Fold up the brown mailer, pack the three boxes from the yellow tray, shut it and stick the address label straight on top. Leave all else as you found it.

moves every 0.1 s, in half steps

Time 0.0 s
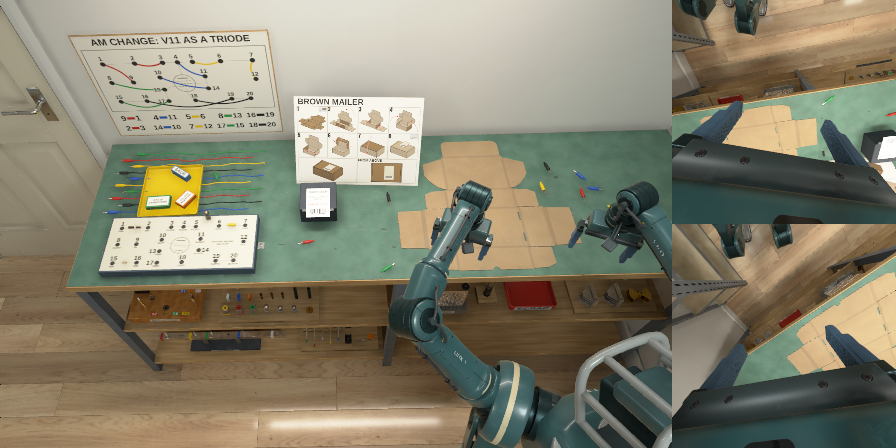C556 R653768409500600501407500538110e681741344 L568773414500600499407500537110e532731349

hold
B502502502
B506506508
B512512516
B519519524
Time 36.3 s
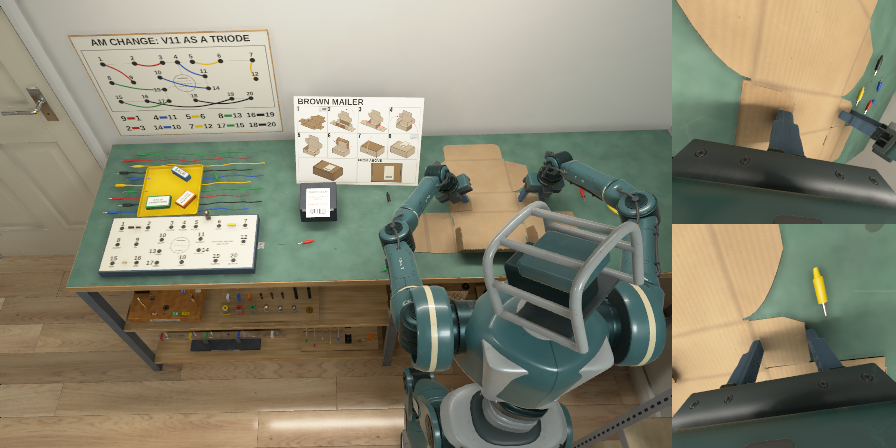C556 R654837502493599514600507501061e680755429 L601836500558580515581442502000e532781427

R489476501500500516500
R489472501499500525500
R487466501500500529500
R481460501500500531495
R473452501499500535500
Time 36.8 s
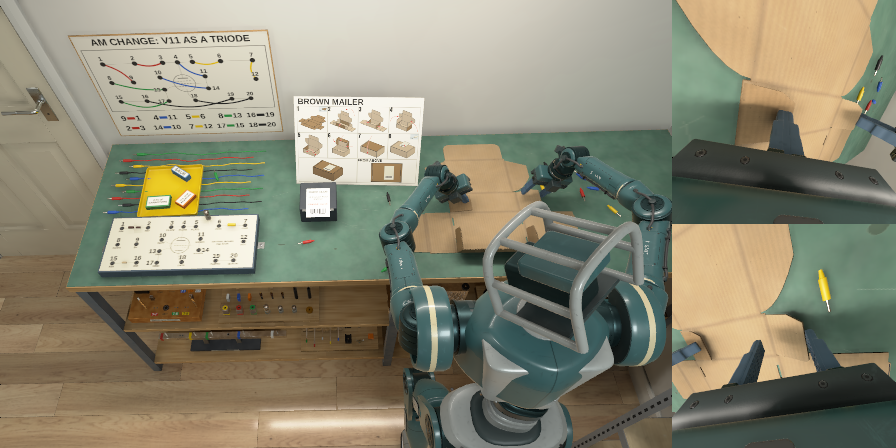C556 R653828502475596514597525501058e686754426 L601836500558580515581442502000e532781427

R456450500500498531492
R440456500500498523500
R423472499498498514493
R417496500499500512500
R419520500499500512495
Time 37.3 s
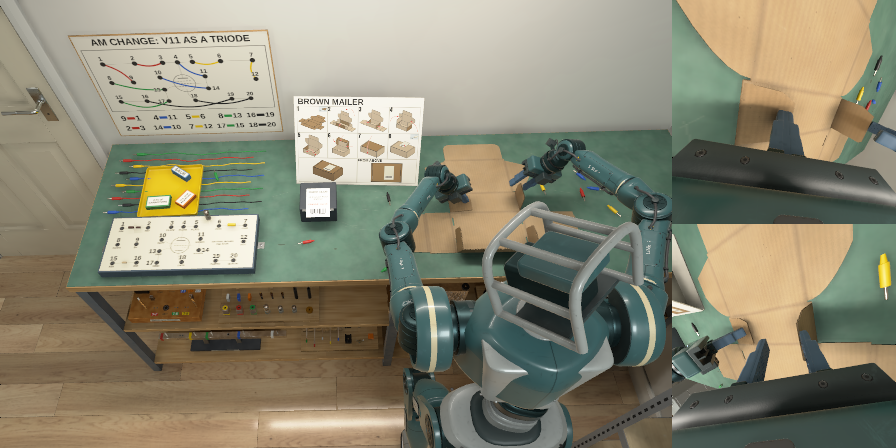C556 R636818502457589514590543501039e686752426 L601836500558580516581441501000e532781427

R432544500499500510500
R448560500499500510495
R466568501499500510500
R485562502
R493540502499500504500
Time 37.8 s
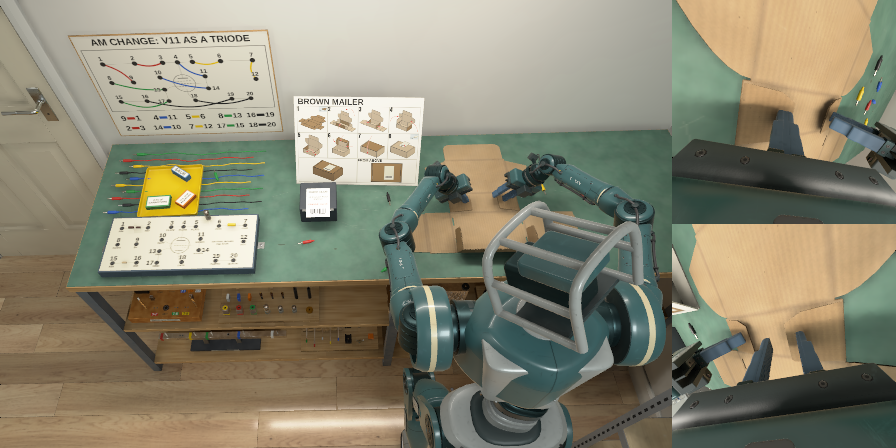C556 R626833502451586513587549501034e680762428 L601836500558580515581441502000e532781427

R509502505499500489504 L500506500
R526464509497498466500e476442512 L500488500
R544454514498498449500 L511472489503498505500
R558470516496500447500 L534462466512494510500
R563494513495500451496 L551468444518490511500
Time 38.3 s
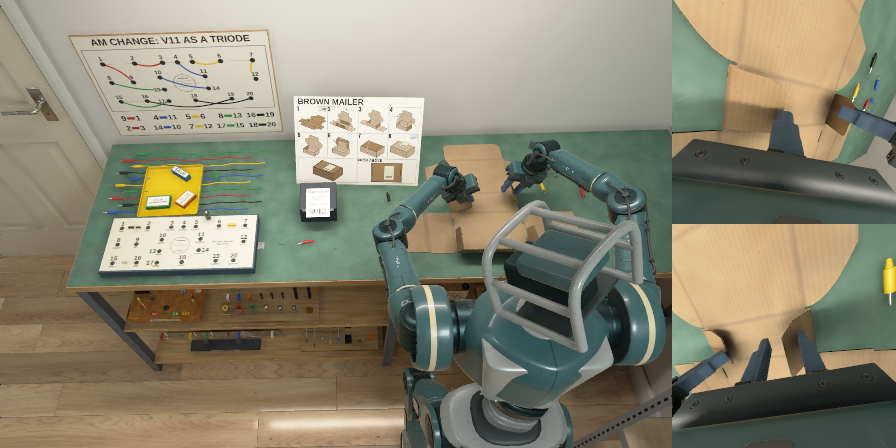C556 R636826505483598510598517501038e672753431 L605831495553582521584446501000e528778427

R556502516497498460500 L559482431521488512500
R542504512498498470464 L560490427523486513500
R526504505 L561496424523486513500e512496503
R514502502 L558504427523486513500
L545524444518490511500
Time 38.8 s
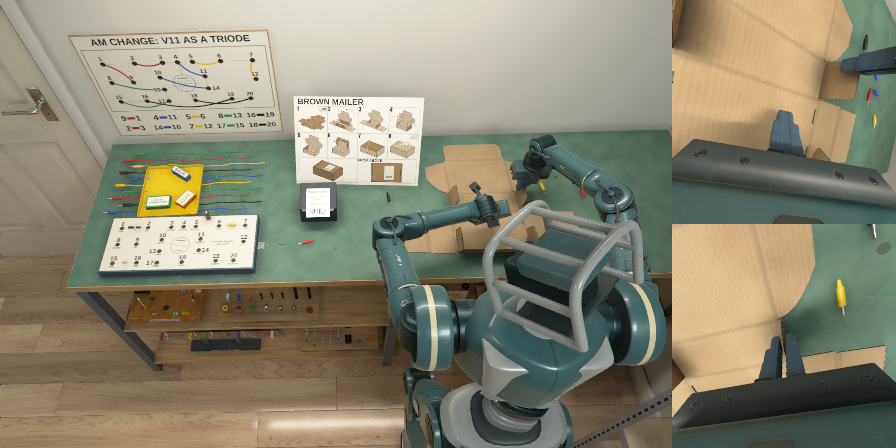C556 R644827507500600509600500501003e666752433 L620830476539581544590456501000e526776428

L529538462510494507500
L511542482503496503500
R500500500501500498500 L504538495
L500526500
R500500500500500500500 L500518500
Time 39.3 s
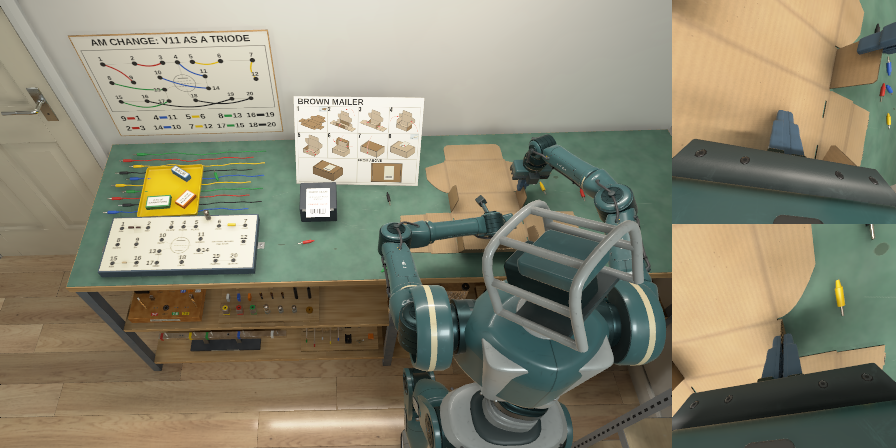C556 R644827507501600509600499501002e666752433 L623837473537580548590457502000e531781427

hold
hold
R500488485508500500504 L500516500
R501476467516500500500 L500518500
R503470451520500502500e589438465
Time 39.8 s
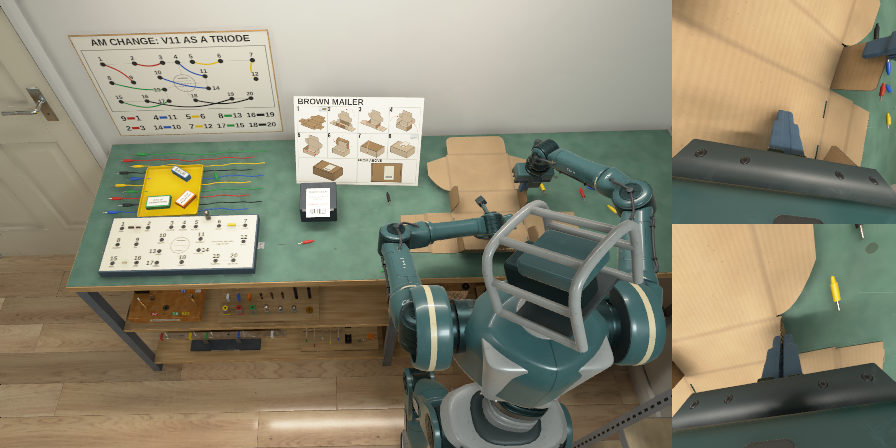C556 R644825504501599517600499501002e673746430 L623837473537579548590457501000e531782426

R501472444518500501500e584460461
R498480439518498501504e578474459
R497488437518498503500e569484461 L496518505
R496502439518498501500e560498465
R497512437518496501500e555514468
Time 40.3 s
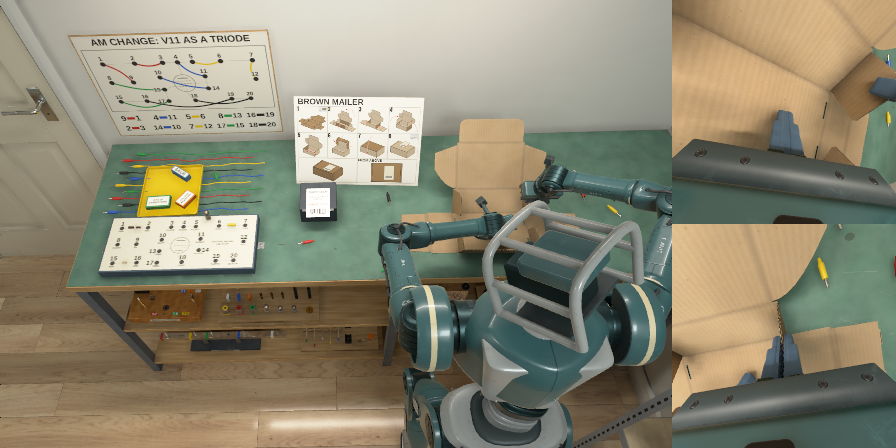C556 R645820488501592540600499500003e693739421 L623837472538579548590457501000e531782426

R496526439518496501500e550526470
R497536445516498502500e538528477
R496538455510498501500
R497534468
R497526482498496499500
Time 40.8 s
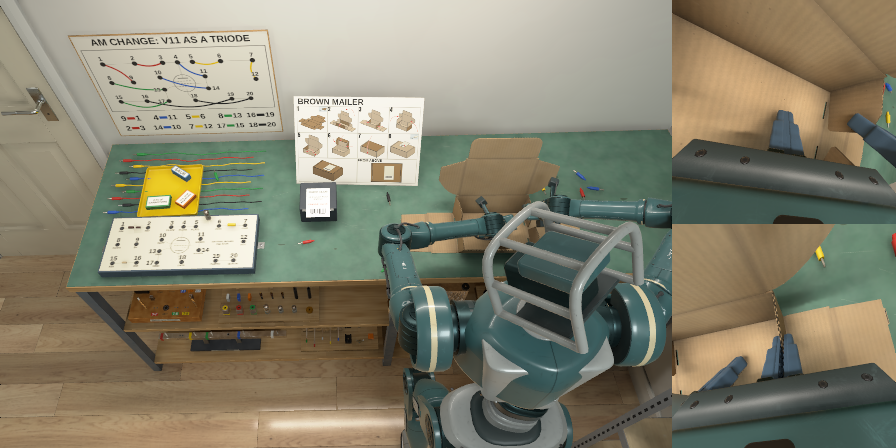C556 R645825478500586552600500500003e701744415 L623837472538579548590457501000e531782426

hold
R497514497496498501500
hold
R499512498496498501490
hold
L496516505
R497512497498498501500 L496500505
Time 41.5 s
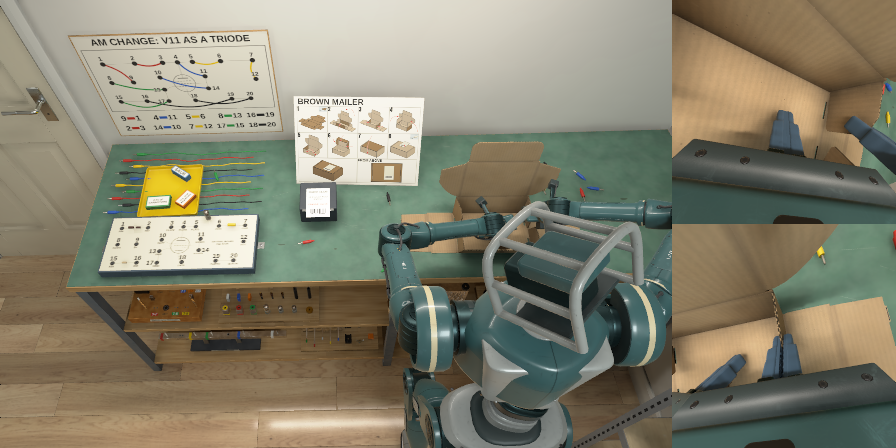C556 R645826477500586552600499500002e702745415 L623837472538579548590457501000e531782426

R497512495502498501500 L490478506499500504520
R497514495502498501500 L465456500500500515500e480458511
R499512496502498501500 L438440493501500525540e469440514
L422436489502500532532e461434512
L418440488501500534528
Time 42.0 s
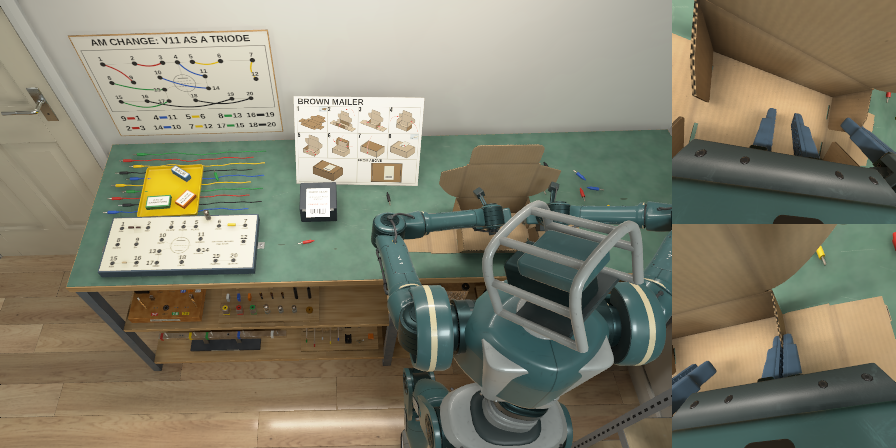C556 R645827477500583555600500500002e703746414 L612826471525584548596471501027e525771429

R499510498 L411452490501500534500
L407472491502502532500
L410502489502502530500
L424530489501500525500
L455558490
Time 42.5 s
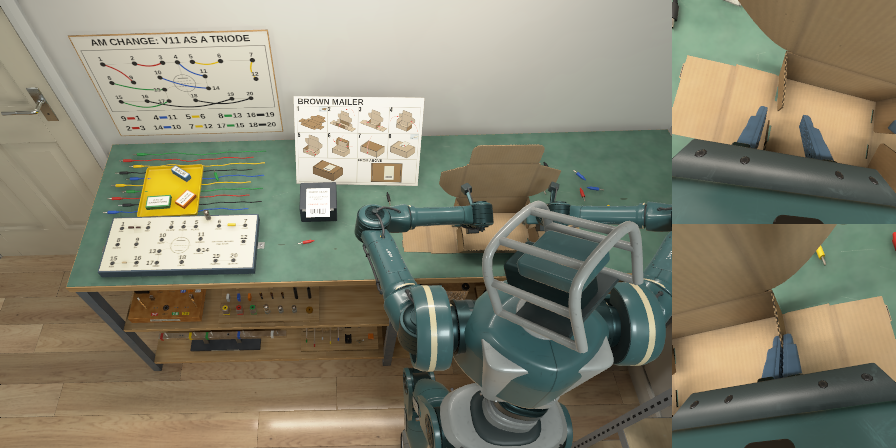C556 R645827477500583555600500500002e703746414 L591821468504586550600496500046e515764428

L483572493
L497564495499500502500e507526498
L501544498
L502520501
L499518502
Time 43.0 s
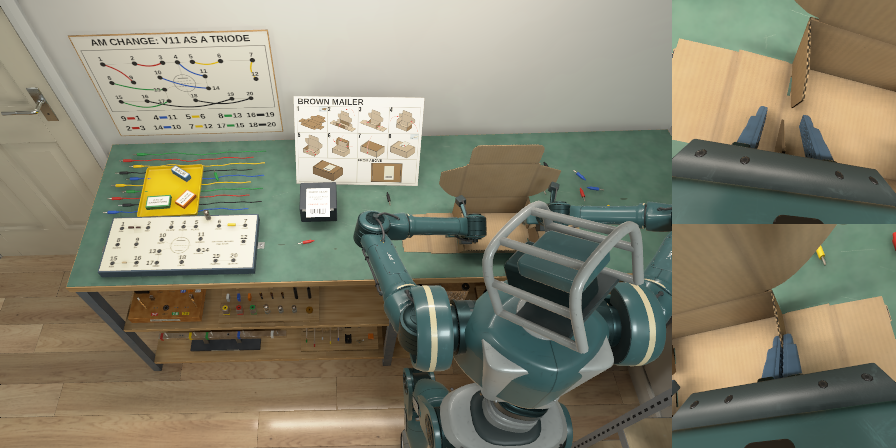C556 R645827477500583555600500500002e703746415 L587833467500586550600500500046e515769427

L498516514
L498514529502500501460
L498514537502498501460
L496512536504498501460
L498512522504500501464
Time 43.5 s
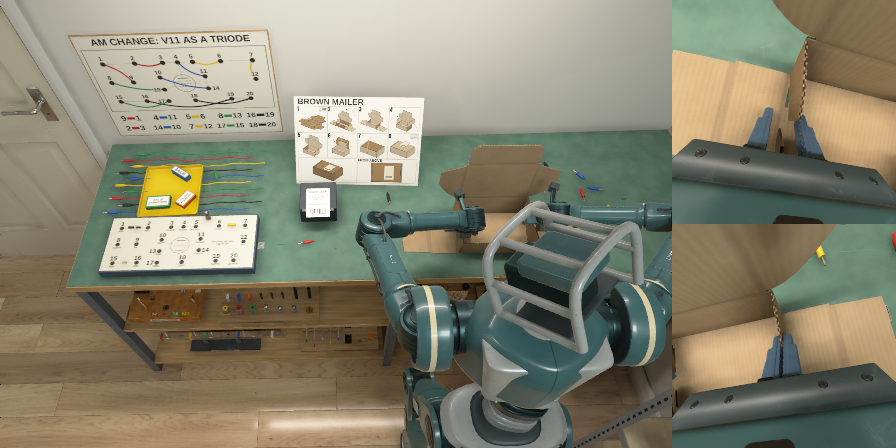C556 R645827477500583555600500500002e703746414 L587834472500588548600500500031e516769428

L497510510
hold
L499510504
hold
hold
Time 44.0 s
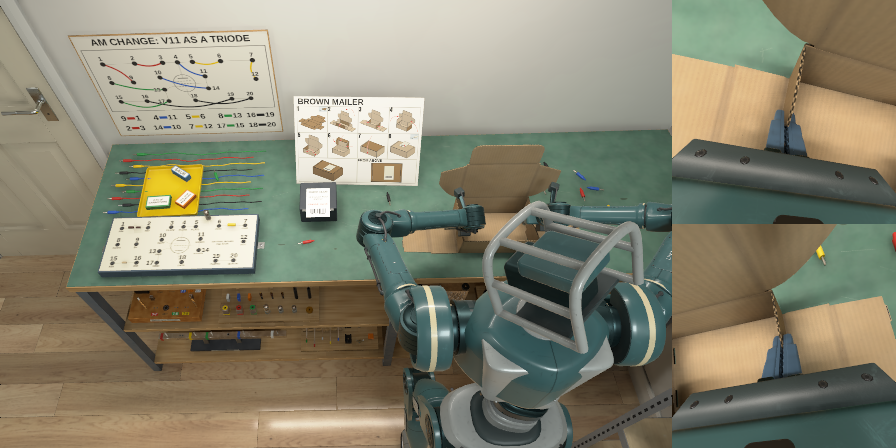C556 R645827477500583555600500500002e703746414 L588834474500588548600500500003e517769428

R499510498496498499524 L497512503
hold
R500506500
hold
hold
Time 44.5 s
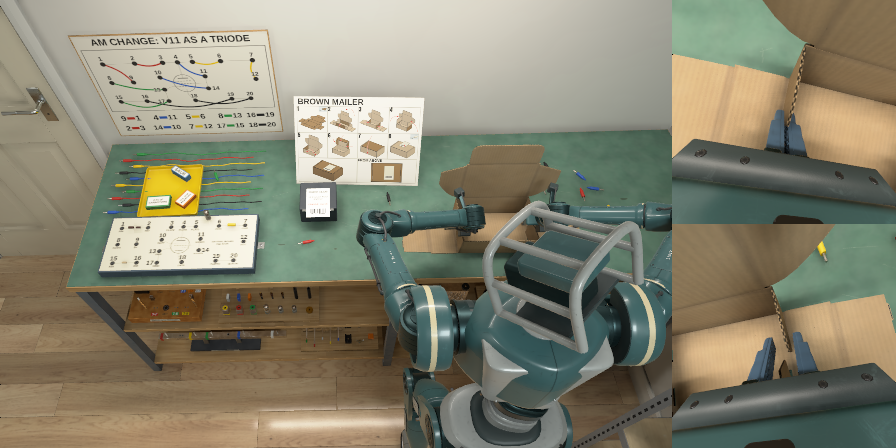C556 R644828476500584554600499501026e702746415 L588834474500588548600500500002e517769428

hold
R501478498
R504436493
R524420488493498509484e538460454
R557436489484496520500e562474426
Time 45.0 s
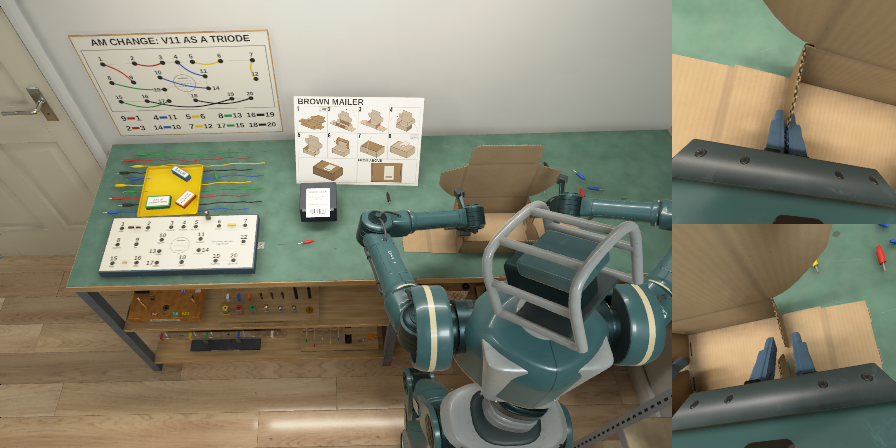C556 R648815474496586551600504502018e706741410 L588834474500588548600500500002e517769428

R581462494477494531477e570498414
R592478497476492535500
R595490502475492537500 L497512503505500495500
R597498502473490538500 L495512505506500485500
R596502504471490538500 L495512505506500479500
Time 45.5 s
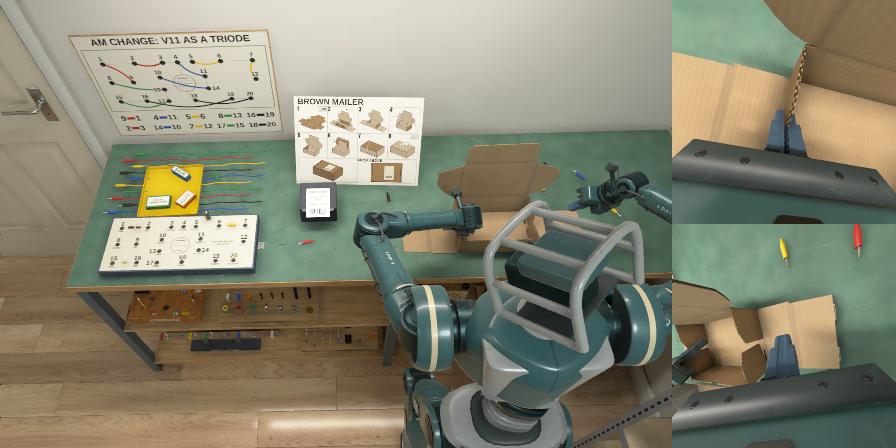C556 R673811474464589529593536504000e721745391 L587834474506587548600493500003e514769427

R596502504473490538500 L493512504505500476500
R592508505475490539500 L495512505505500481500
R582522504476492535500
R557548504483494524500
R522580504493498510500
